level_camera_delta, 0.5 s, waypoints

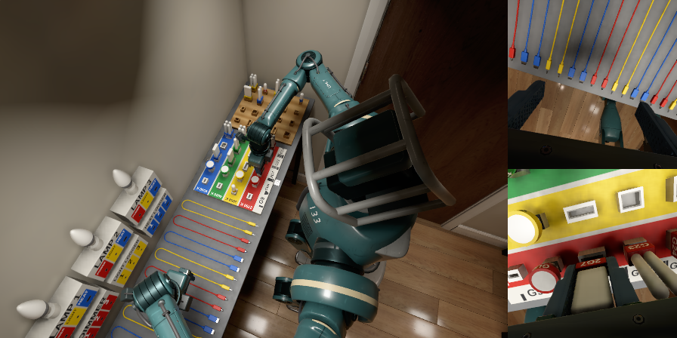R -13 978 553, 1 100 -1, 37 1 93, 35. L -215 812 68, 0 100 0, 27 0 96, 110. Base. Camera 1045, -3 87 48, 100 4 0

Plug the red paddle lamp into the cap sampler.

R500521500501500499465 B500500500
